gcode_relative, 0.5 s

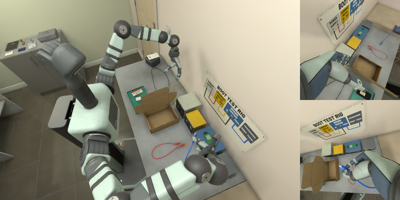R 501 -195 431, -39 82 -43, 69 -5 -72, 3, tips 14 27 105, 14 48 106, 6 38 54, -9 36 48. L 472 249 372, -61 -42 -68, -79 23 57, 81, tips 13 10 103, 18 -89 104, 3 -89 105, -11 -90 102. Base. Camera 351 -406 1034, -3 59 -81, 99 -8 -10

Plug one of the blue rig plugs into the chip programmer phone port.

T1 G91 G1 X25.3 Y-47.1 Z-86.2 A-9.2 B-6.1 C-16.8 S0.0
T1 M100 (thumb) -1.4 0.3 0.1
